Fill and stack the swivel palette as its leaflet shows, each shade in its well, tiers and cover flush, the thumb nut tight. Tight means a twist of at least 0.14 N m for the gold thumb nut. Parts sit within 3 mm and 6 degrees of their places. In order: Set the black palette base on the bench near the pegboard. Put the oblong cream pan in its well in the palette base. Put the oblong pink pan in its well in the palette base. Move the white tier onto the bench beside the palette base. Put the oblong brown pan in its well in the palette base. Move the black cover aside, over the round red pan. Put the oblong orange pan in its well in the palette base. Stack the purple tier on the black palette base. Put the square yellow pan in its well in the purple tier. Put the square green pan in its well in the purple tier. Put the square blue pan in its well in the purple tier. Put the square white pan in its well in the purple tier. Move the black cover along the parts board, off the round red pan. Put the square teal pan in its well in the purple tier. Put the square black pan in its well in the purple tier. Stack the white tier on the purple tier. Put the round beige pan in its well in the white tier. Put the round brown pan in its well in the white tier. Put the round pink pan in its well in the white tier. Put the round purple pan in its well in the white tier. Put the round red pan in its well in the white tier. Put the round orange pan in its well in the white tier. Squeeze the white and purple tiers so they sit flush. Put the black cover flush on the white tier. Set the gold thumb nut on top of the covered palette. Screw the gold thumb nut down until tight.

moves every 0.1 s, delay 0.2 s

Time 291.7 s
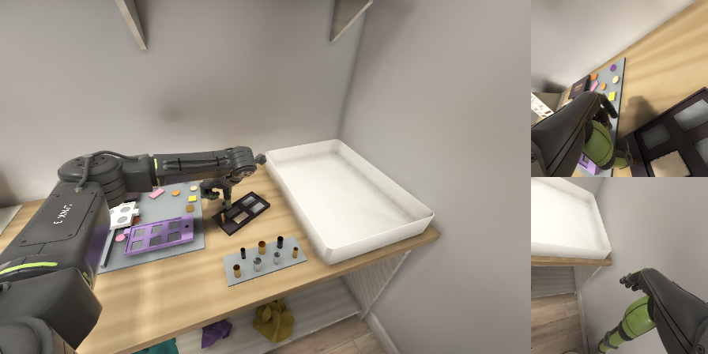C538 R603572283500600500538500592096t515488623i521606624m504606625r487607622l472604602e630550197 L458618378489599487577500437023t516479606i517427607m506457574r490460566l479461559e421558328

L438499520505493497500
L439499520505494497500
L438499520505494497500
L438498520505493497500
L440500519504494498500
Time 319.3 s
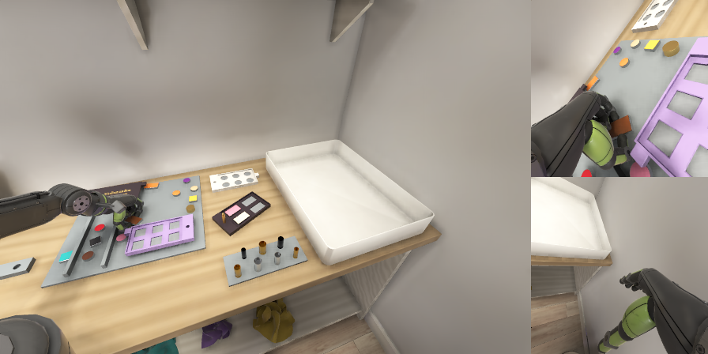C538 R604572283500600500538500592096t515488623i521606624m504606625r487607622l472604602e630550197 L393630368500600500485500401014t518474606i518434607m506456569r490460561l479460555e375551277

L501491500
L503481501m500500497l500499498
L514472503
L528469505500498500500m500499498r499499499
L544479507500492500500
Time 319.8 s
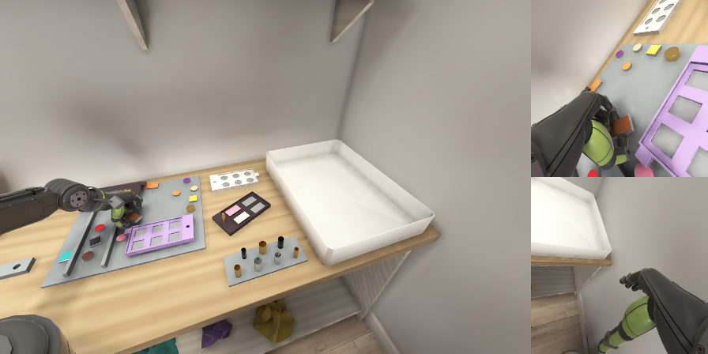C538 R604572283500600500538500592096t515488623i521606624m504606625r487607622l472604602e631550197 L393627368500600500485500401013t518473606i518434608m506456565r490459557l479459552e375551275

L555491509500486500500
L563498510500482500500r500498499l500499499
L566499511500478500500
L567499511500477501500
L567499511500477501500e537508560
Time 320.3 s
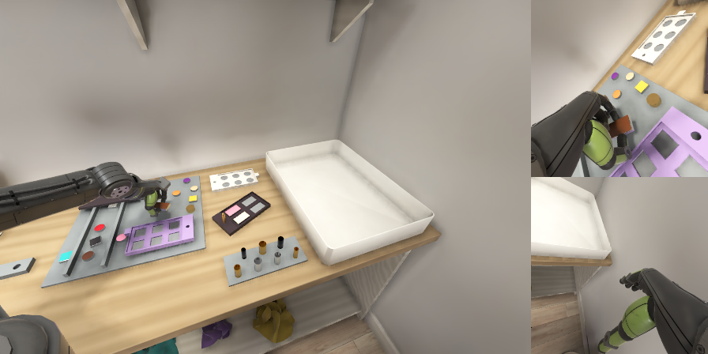C538 R604572283500600500538500592096t515488623i521606624m504606625r487607622l472604602e631550197 L417618372500600500503500400014t518473606i518433608m506455563r490458556l478459551e378552285

L567499510500477500500
L566498510500477500500
L566499510500477500500
L566499510500477501500
L566500509500479501500e575507538
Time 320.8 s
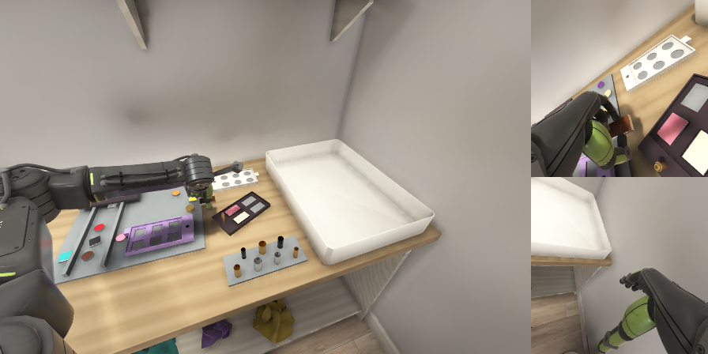C538 R604572283500600500538500592096t515488623i521606624m504606625r487607622l472604602e630550197 L456618378500600500547500412014t518473606i518433608m506455563r490457556l478458551e399556315

L565501508500482500500e574506528
L555509507501488500500e563508517
L542520505
L523523503
L507521501500500499500
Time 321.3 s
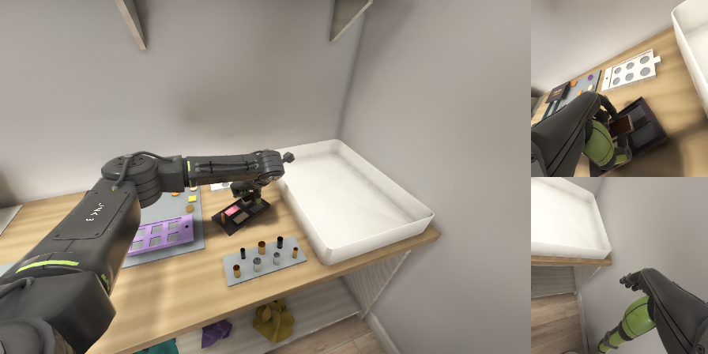C538 R603572283500600500538500592096t515488623i521606624m504606625r487607622l472604602e630550197 L488621383499600499572500431014t518473606i518433608m506455563r490457556l478458551e435561332

L499512500
L498504499
hold
hold
hold
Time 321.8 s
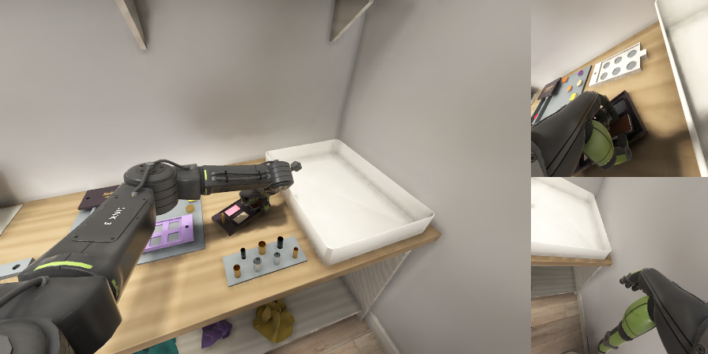C538 R603572283500600500538500592096t515488623i521606624m504606625r487607622l472604602e630550197 L492629383500600499572499431014t518473606i518433608m506455563r490457556l478458551e443566333

hold
hold
L498499499
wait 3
L499499499500496500500
L499499499501491500500
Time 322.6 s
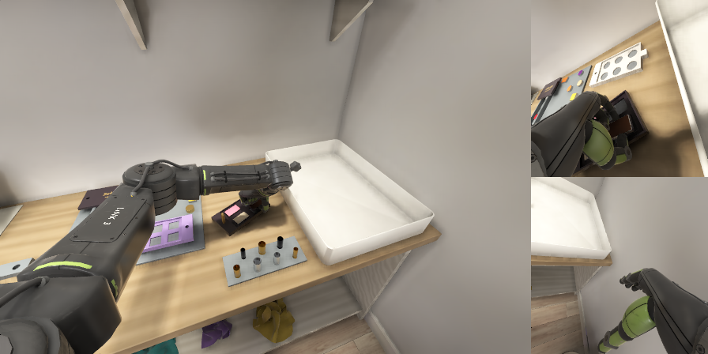C538 R603572283500600500538500592096t515488623i521606624m504606625r487607622l472604602e630550197 L492629383500600499572500431014t518473606i518433608m506455563r490457556l478458551e442566333

L500499499501491500500
L500499499500493500500
L500499499500495500500
hold
hold
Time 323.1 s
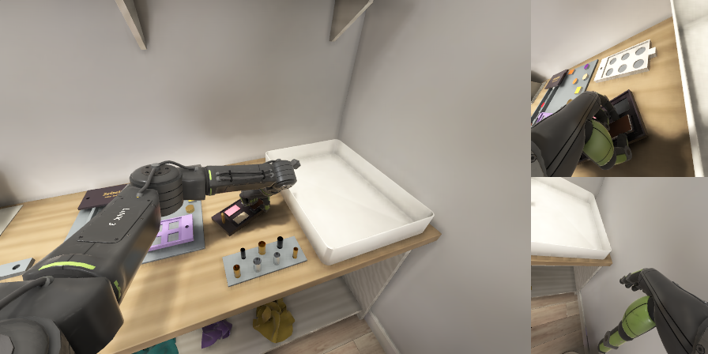C538 R603572283500600500538500592096t515488623i521606624m504606625r487607622l472604602e630550197 L492629383500600500580500441014t518473606i518433608m506455563r490457556l478458551e445567333

hold
Lt499498500i500503499
Lt501500500i500501500
Lt500502500i500498500
Lt500505501i500496500
Lt499506500i500494499m500501503r500501502l500501501
Li499495500m500501507r500503503l501503503
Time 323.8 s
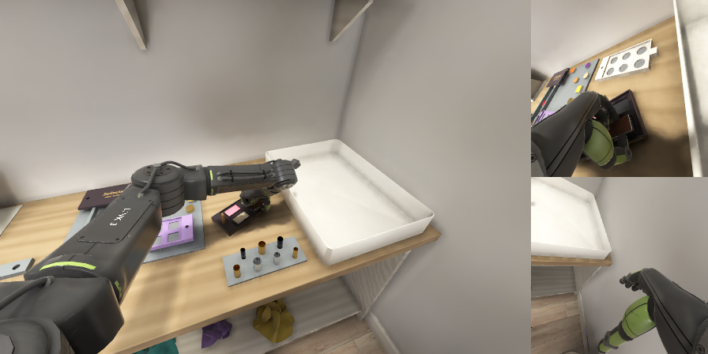C538 R603572283500600500538500592096t515488623i521606624m504606625r487607622l472604602e630550197 L492629383500600500581500441015t518474607i517433608m506455563r490457556l478458551e446567333

Lt499502499m500502507r500501505l500502504
Lm500501507r500501504l501502506
Lm500500505r500499505
Lr500501505l501500504
Lm500499502r500501504l500500502
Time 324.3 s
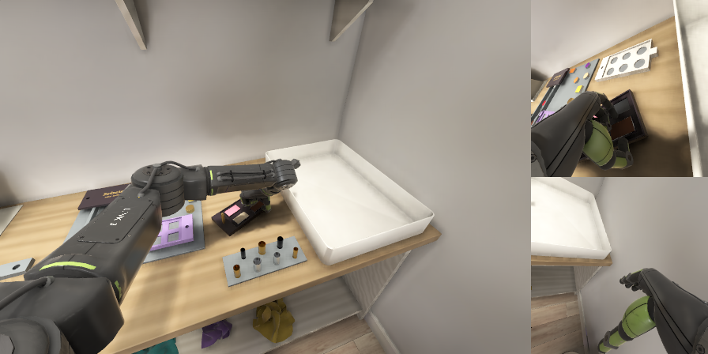C538 R603572283500600500538500592096t515488623i521606624m504606625r487607622l472604602e630550197 L492629383500600500581500441023t517480606i517427608m506457569r490459560l478460554e446567333

Ll500500502
Lm500500501r500500501
L499496499
L499490499
L498486499
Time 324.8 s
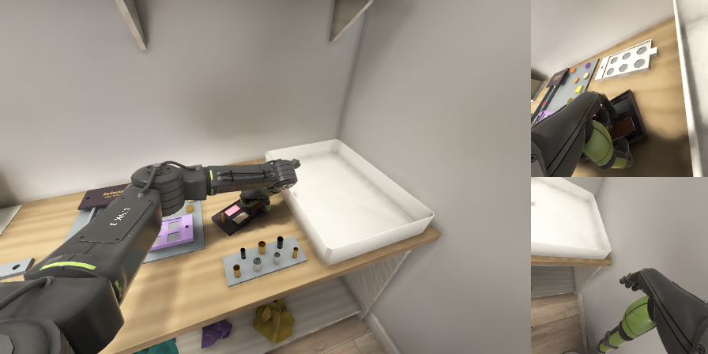C538 R603572283500600500538500592096t515488623i521606624m504606625r487607622l472604602e630550197 L492629383500600500581500441023t517480606i516427608m506456574r490460566l478461559e446567333

L499485499
L499488500
hold
hold
hold
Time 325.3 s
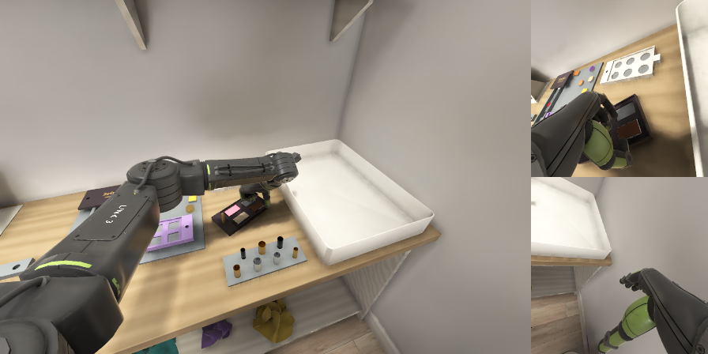C538 R603572283500600500538500592096t515488623i521606624m504606625r487607622l472604602e630550197 L492623383500600500581500441023t517480606i516427608m506457574r490460566l478461560e445564333

L499499499t500500502i500498501m500500501
Lt500510510i499485506m499496513r500501505l501500501
Lt501527514i501464506m498476533r498491529l501500515
Lt500544507i503455501m498435538r496457548l497479541
Lt498546492i505460493m499421521r494424538l492438539
Lt497532486m500440502r498420511l489416510
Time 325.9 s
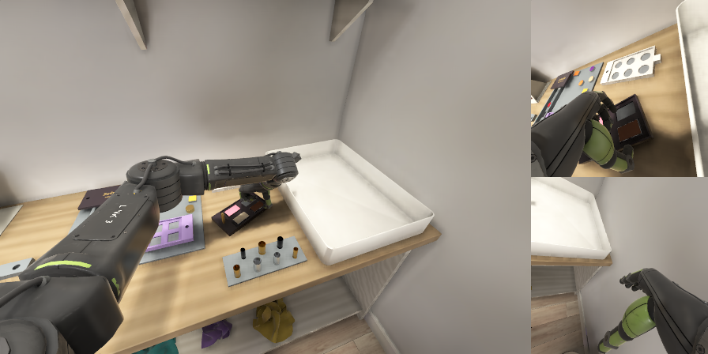C538 R603572283500600500538500592096t515488623i521606624m504606625r487607622l472604602e630550197 L492623383500600500581500441057t517496619i516402615m505446598r490458583l480462568e445564333

Lt497515490i502490495m500472494r502448492l494437489
Lt500506494m500489495l499472483
Lt501502497r501492495l500491491
L499495500t501493506i501511509m500510509r500510509l502511510
L499486500t500488509m500511509r500511509
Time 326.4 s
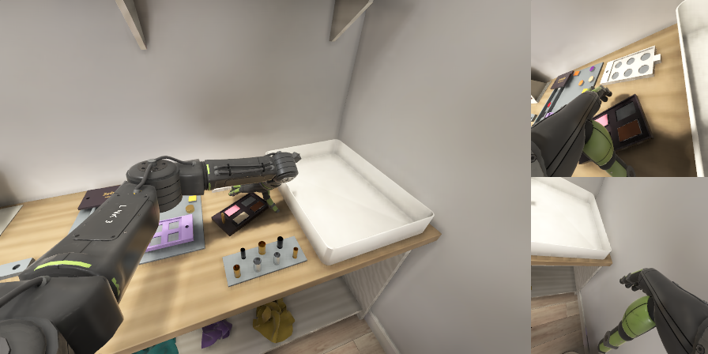C538 R603572283500600500538500592096t515488623i521606624m504606625r487607622l472604602e630550197 L492623383500600500581500441096t515536607i520371607m504372610r488372607l470380589e445564333

L492477500i500512509m500512509r500512509e494486502
L480471501t500491506i500512508m500513508r500513508l501508505
L463475503500502500500i500511507m500512507r500512507l501506504
L447486504500504500500t500496502i500510506m500507504r500505503
L437495505500507500500t500497502i500505503m500505502r500504502
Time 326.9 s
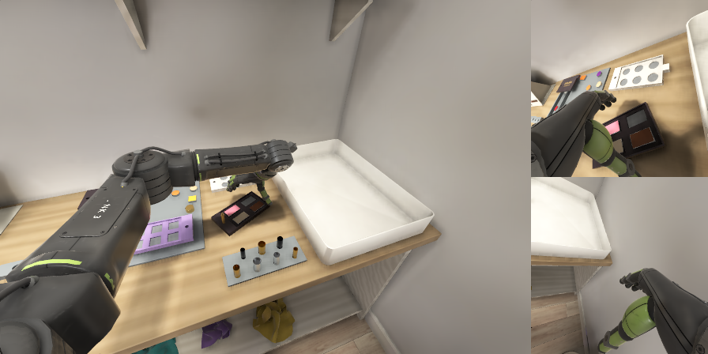C538 R603572283500600500538500592096t515488623i521606624m504606625r487607622l472604602e630550197 L486613384500600501581500441096t515523617i521386619m504387622r487387618l472393600e441559333

L435499506499510500500t500495503i500503502m500502501e442493479
L435500505499512500500t500492505i500502501
L436499505500512500500t500500499i500503501
L436499505500512500500t500499500i500501500
L435499505500512500500t500498501m500501500
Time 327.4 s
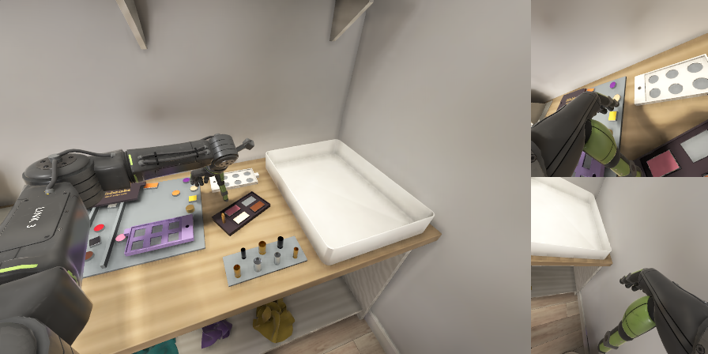C538 R604572283500600500538500592096t515488623i521606624m504606625r487607622l472604602e630550197 L454611386500600500570500428096t515515622i521395624m504394625r487393622l472396602e413556324

L435499505500512500500t500492504i500502501m500502501
L436499505500512500500t500489504i500504502m500503501
L436499505500512500500t500499500i500499500m500499500
L435499505500511500500t500502499
L436498505501511500500t500504499
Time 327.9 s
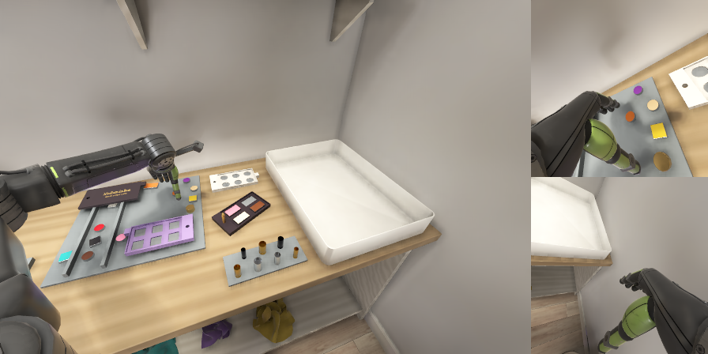C538 R604572283500600500538500592096t515488623i521606624m504606625r487607622l472604602e630550197 L419611390500600500552500414096t515508624i521398625m504396626r487393622l472396602e391555307

L436498506501512500500
L436498505500511500500
L436498505500508500500
L441500505501505500500
L449504505
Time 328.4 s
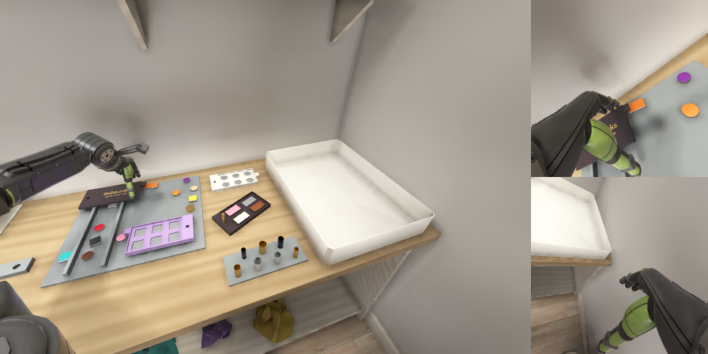C538 R604572283500600500538500592096t515488623i521606624m504606625r487607622l472604602e631550197 L385611393500600499533499406096t515512623i521395624m504394625r487393622l472396602e383553295

L464508503500501501500
L482513501
L495511500
hold
L501500499
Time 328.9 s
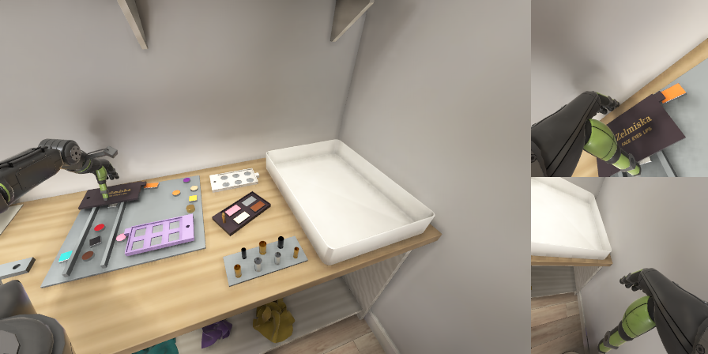C538 R604572283500600500538500592096t515488623i521606624m504606625r487607622l472604602e631550197 L365615395500600500530499405096t515512623i521395624m504394625r487393622l472396602e385555298

hold
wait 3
L502498500
L503498499
hold
hold
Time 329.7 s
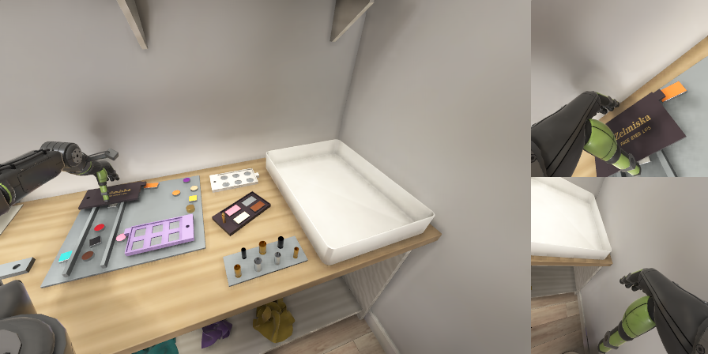C538 R604572283500600500538500592096t515488623i521606624m504606625r487607622l472604602e631550197 L365616395500600500530500405096t515512623i521395624m504394625r487393622l472396602e385555298

hold
L501503500
L501507499
L501510499501500500500
L501511499
L501509500
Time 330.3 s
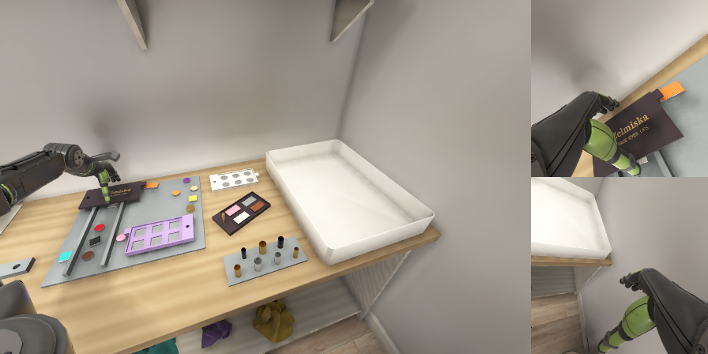C538 R604572283500600500538500592096t515488623i521606624m504606625r487607622l472604602e631550197 L365618395500600500530500405096t515512623i521395624m504394625r487393622l472396602e385556298

L501505500
L501502500
L501500499
hold
hold
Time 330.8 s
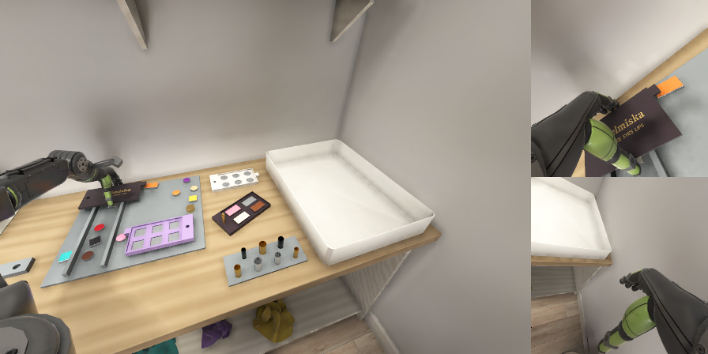C538 R604572283500600500538500592096t515488623i521606624m504606625r487607622l472604602e631550197 L365623395500600501530501405096t515512623i521395624m504394625r487393622l472396602e385557299

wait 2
Lt500489501i500512501m500512500r500512500l500508504
hold
Lt500495501i500506500m500512500r500511500
Lt500484503i500503501m500498500r500501500l500501501
Lt499469504i500510503m500501501r500503501
Lt500455501i499517503m500504500r500504501
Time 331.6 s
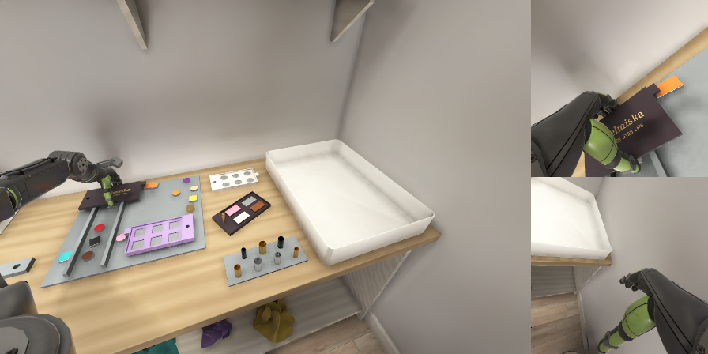C538 R604572283500600500538500592096t515488623i521606624m504606625r487607622l472604602e631550197 L366623395500600500530501405092t516509623i521402625m504402625r487402621l472403606e385557299

L501493500t500460501i499521503m500509501r501506501
L501485500t500461499i499523502m500512500
L502479492
L503476477
L505479463t499462500
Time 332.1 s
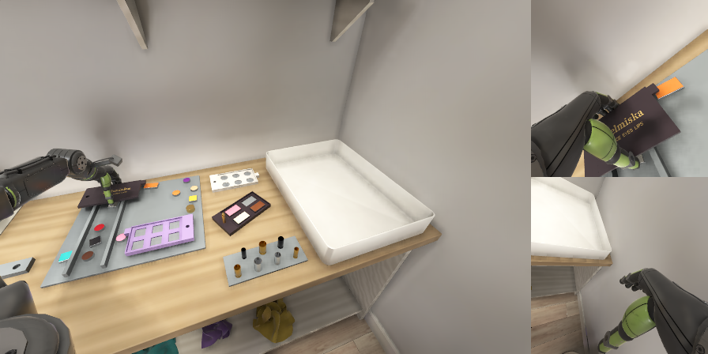C538 R604572283500600500538500592096t515488623i521606624m504606625r487607622l472604602e631550197 L366620395500600500530500405091t516505625i521399625m504399625r487399621l472404607e385556298

L506488455
L507496452499500499500
L508499451
L508502453e491488459
L507509456e494491463
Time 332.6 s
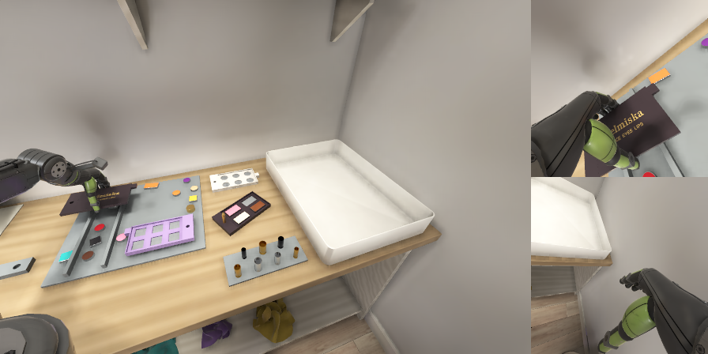C538 R604572283500600500538500592096t515488623i521606624m504606625r487607622l472604602e631550197 L368613376500600501530501405091t515505625i521400625m504399625r487399621l472404607e376549279

L506514468e497494475
L503516484e499498492
L501514496
L501507501
hold
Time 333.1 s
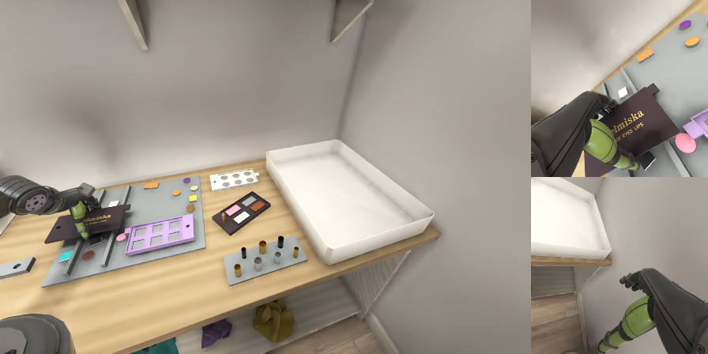C538 R604572284500600500538500592096t515488623i521606624m504606625r487607622l472604602e631550198 L371617358500600501530500405091t515506625i521400625m504400625r487400621l472404607e373544263

hold
hold
L501500499499500500500
L502502498498501500500
L502504498
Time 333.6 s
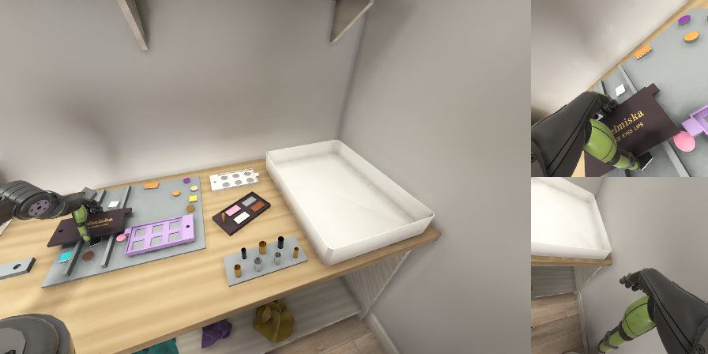C538 R604572283500600500538500592096t515488623i521606624m504606625r487607622l472604602e631550197 L371621358500600500530500405091t515506625i521400625m504400625r487400621l472404607e373545264

L501504499499500501500
hold
hold
hold
L501500500t499481502i500511502m500505500r500503501l500499500
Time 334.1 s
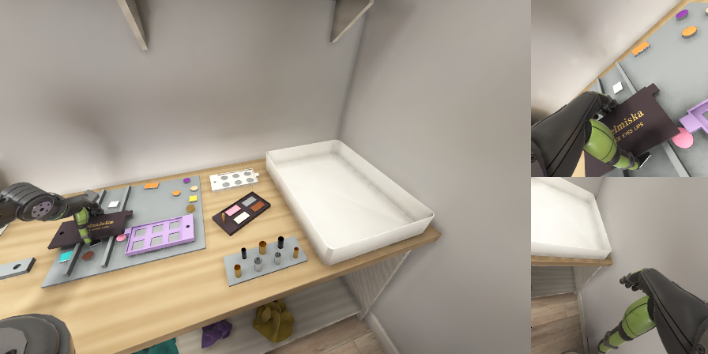C538 R604572283500600500538500592096t515488623i521606624m504606625r487607622l472604602e631550197 L371623357500600498530498405091t515506625i521400625m504400625r487400621l472404607e373545265

Lt501500500i500501500m500501500r500500501l500499500
Lt500502500i500498500m500498500r500498500l500498499
L501499500t500503499i500496499m500496500r500496500l500497499
L501496500t500504499i500494499m500493500r500492499l500491495
L500492500t500505499i500495499
L500487500t500504499m500497500r500497499
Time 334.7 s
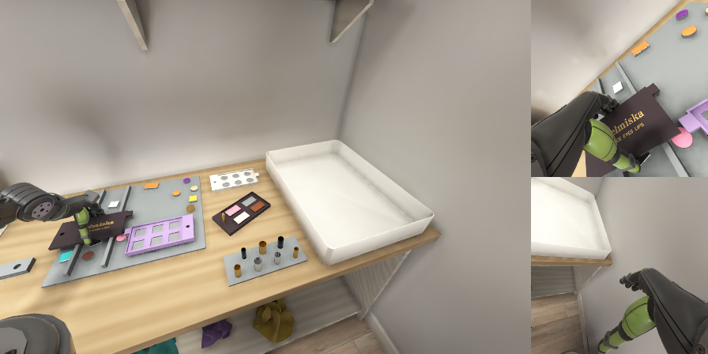C538 R604572283500600500538500592096t515488623i521606624m504606625r487607622l472604602e631550198 L371623357500600498530498405096t515509624i521397625m504397625r487397622l472402606e373545265

L501485500t500501500
L501489500i500501500
hold
hold
Lr500500501
